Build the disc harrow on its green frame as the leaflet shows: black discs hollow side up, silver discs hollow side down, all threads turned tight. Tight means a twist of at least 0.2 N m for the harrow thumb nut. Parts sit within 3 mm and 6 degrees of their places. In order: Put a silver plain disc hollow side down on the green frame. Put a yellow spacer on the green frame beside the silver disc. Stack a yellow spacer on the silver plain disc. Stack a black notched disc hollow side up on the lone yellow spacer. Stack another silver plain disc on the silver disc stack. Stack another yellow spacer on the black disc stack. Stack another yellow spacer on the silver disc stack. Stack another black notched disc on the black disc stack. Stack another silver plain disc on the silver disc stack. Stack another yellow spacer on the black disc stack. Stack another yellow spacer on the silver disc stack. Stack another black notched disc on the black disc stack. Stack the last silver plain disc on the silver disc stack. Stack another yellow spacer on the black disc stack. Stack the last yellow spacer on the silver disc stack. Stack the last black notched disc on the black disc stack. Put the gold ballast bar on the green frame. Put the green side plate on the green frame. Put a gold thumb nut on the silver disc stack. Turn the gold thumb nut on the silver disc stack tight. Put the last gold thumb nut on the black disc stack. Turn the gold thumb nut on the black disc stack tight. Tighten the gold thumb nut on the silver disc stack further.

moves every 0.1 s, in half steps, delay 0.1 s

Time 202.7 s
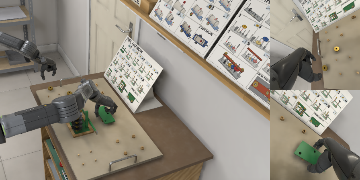C534 R491780602500600500589499546067t515506624i524588626m506588625r490540566l479539560e456709514 L408762654500600500433500426031t515487625i515426626m506457574r490460566l479461559e316706660

Rt500504500i500496500m500495500 Li500501500m500499500
Rt500504500i500496500m500495500 Lt500499500i500501500
Rt500504500i500496500m500501500 Lt501492499i501505499m500500499r500500499l500500499
Rt500499500i500499500 Lt500497500i500499500m500501500r500500501l500500501
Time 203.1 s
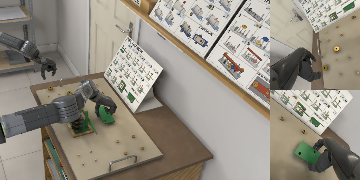C534 R491780602500600500589499546057t515511624i524583626m506582625r490540566l479539560e456709514 L408762654500600500433500426027t515484625i515428626m506456574r490460566l479461559e316706660

Rt500506500i500498500m500496500r500500499l500500499 Lt500498500l500500501
Rt501514499i499494500m500492499r500500497l501500497 Lm500500501r500500501
Rt501520497i499491499m500489498
Ri499491499m500491498r500500497l501501497
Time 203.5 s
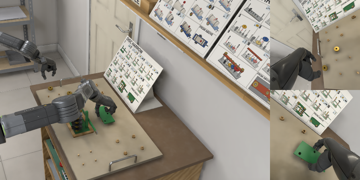C534 R491780601500600501589499546055t515512625i524582626m506582626r490540565l479539559e456709514 L408762654500600500433500426023t515480624i516427626m506457574r490460567l479461560e316706660

Rt501519497i500489499m500489498r500500497l501500497
Rt501514498i500492499m500492498l500500498
Rm500494499r500500497l500500498
Rt501510499i500496500m500493499l500501498
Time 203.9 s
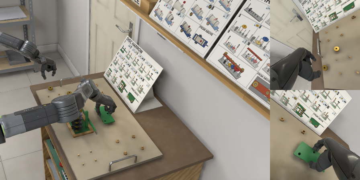C534 R491779602501600501589499546043t515519624i523575625m506578625r490540561l479539555e456708514 L408762654500600500433500426023t515480624i515427626m506457574r490460567l479461560e316706660

R500498498500500500500
Rt501513498i500495499m500492498r500501499
Rt501514497r500501499l500501499
hold
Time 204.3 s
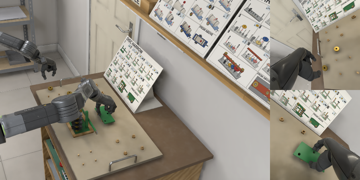C534 R491779602501600501589499546042t515518624i523575625m506577625r490540559l479540553e455708514 L408762654500600500433500426023t515480624i515427626m506457574r490460567l479461560e316706660

R500498498t501516497i499494499m499491498r499501498l500501499
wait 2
Rm500491498r500501499l500500499
Rt502515497i500495499m500492498
Rt501508499i500500501m500497499r500500501l501499501
Rt501495500i500508500m500506500r500499507l501498506
Rt500487500i500513500m500511500r500499505l501498507
R499498496t500484500i501514500m500511500
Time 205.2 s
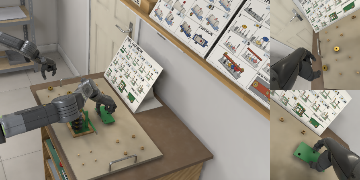C534 R491779602501600501589499546043t515519624i523576625m506578625r490541559l479540553e455708514 L408762654500600500433500426023t515480624i515427626m506457574r490460567l479461560e316706660

Rt500487500r500500502l500500503
Rt500496500i500502500
Rr500500502
R500496498r500500502
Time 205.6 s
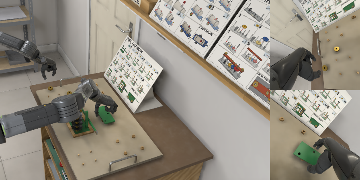C534 R491779601501600501589499546071t515503624i524589625m506589625r490541563l479539559e456708514 L408762654500600500433500426023t515480624i515427626m506457574r490460567l479461560e316706660

R500492498t500501500
R497486497
R497478497r500499501
R499474496
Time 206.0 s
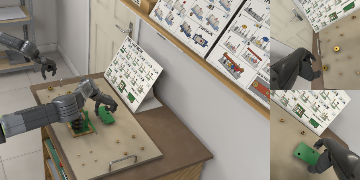C534 R491777601501600501589499546070t515504624i524589625m506589625r490541565l479539559e456707514 L408762654500600500433500426023t515480624i515427626m506457574r490460567l479461560e316706660

R500480498
R500488498
R500492498
hold
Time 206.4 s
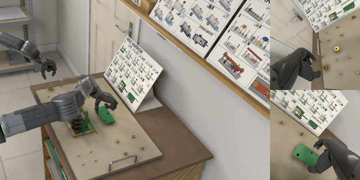C534 R491774601501600501589499546069t515505624i524589625m506589625r490540566l479539559e455706513 L408762654500600500433500426023t515480624i515427626m506457574r490460567l479461560e316706660

hold
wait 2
L500512498500494500500
L500528498500488500500
L500536498502482500500
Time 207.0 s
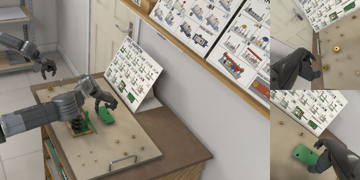C534 R491774601501600501589499546069t515505624i524589625m506589625r490540566l479539559e455705513 L408763654500600500434500425023t515480624i515427626m506457574r490460567l479461560e316706660

L499538496502480500500e524512506
L499536496500484500500e522514505
L499530496500488500500e516512506
L500522498e511506501
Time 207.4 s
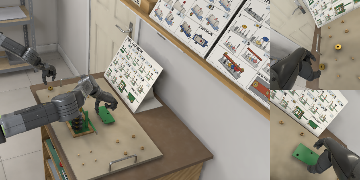C534 R491774601501600501589499546069t515505624i524589625m506589625r490540566l479539559e456706513 L408772654500600500444500417023t515480624i515427626m506457574r490460567l479461560e321708661

L500512498
L500506498
hold
hold
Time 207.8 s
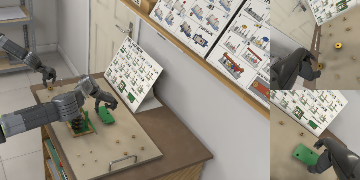C534 R491774601501600501589499546069t515505624i524589625m506589625r490540566l479539559e455705513 L408776654500600500447500415023t515480624i515427626m506457574r490460567l479461560e323709661

L499498496
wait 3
R498506499
R497514497
R499522496
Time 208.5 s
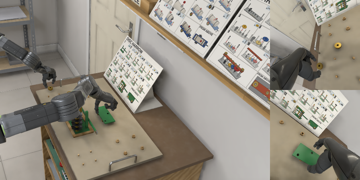C534 R490775602501600501589499546069t515505624i524589625m506589625r490540566l479539559e455706513 L408776654500600500447500415023t515480624i515427626m506457574r490460567l479461560e323709661

R500524498
R500520498
R500512498
R500504498
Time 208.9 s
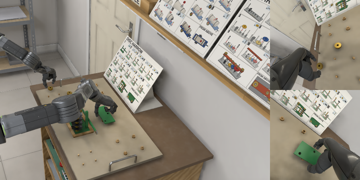C534 R491780601501600501589499546069t515505624i524589625m506589625r490540566l479539559e456709514 L408776654500600500447500415023t515480624i515427626m506457574r490460567l479461560e323709661

hold
hold
Rt500506500i500494500m500495500
hold
Rt500506500i500495500m500495500
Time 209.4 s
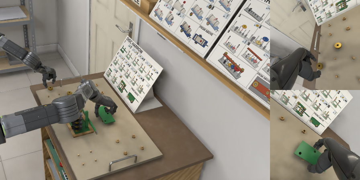C534 R491781602501600501589499546064t515507624i524586625m506586625r490540566l479539559e456709514 L408776654500600500447500415023t515480624i515427626m506457574r490460567l479461560e323709661

Rt500505500i500495500m500495500
Rt500504500i500499500m500495500
Rt500500501m500500501
Rt500507500i500497500m500498500r500500499
Rt501515499i500493500m500494499r500500497l500500497
Rt501520497i499490499m500491498l501500497
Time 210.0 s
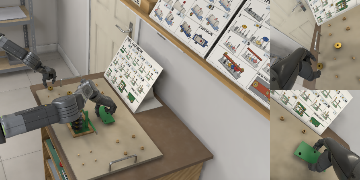C534 R491781602501600501589499546056t515512625i524582625m506583626r490540565l479539559e456709514 L408776654500600500447500415023t515480624i515427626m506457574r490460567l479461560e323709661

Rr500500497
Rt501520497i499489499m500490498r500500497l501501498
Rl500500498
Rr500500497l500500498
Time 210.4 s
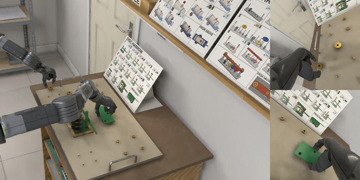C534 R490780602501600501589499546054t515513624i524581625m506582625r490540561l479540556e456709514 L408776654500600500447500415023t515480624i515427626m506457574r490460567l479461560e323709661

Rr500501497l500500498
hold
R499496496r500501498l500501498
R499488496
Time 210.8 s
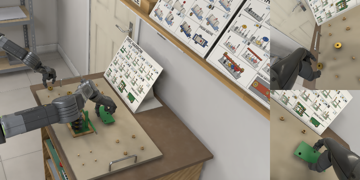C534 R490780602500600501589499546053t515513624i524581625m507581625r490541558l479540553e456709514 L408776654500600500447500415023t515480624i515427626m506457574r490460567l479461560e323709661

R500478498
R500476498t501512498r500501499l500501499
R497460497t501513498m500493499
R492444494t502514497i500494499m499492498r499501499
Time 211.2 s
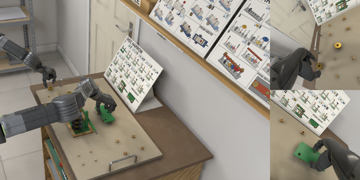C534 R491776601500600501589499546042t514520624i523576625m507578625r490541557l478541552e456707514 L408776654500600500447500415023t515480624i515427626m506457574r490460567l479461560e323709661

R483428490t502515497i500493499r499501499
R471420482498500500500
R459416475
R447422468
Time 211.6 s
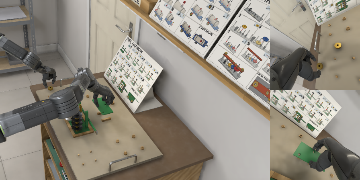C534 R487763600501600500589499546042t514520624i524575625m506578625r490542556l478542551e455699510 L408776654500600500447500415023t515480624i515427626m506457574r490460567l479461560e323709661

R438432464
R431442461
R430452460
R433464461e489460472
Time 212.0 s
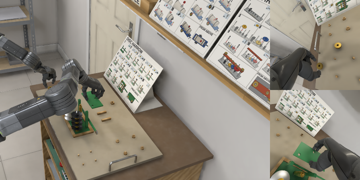C534 R472748592501600500589499546042t514520624i524575625m506578625r490542556l478542551e454688502 L408776654500600500447500415023t515480624i515427626m506457574r490460567l479461560e323709661

R438478464
R445490468
R456502474
R473514482
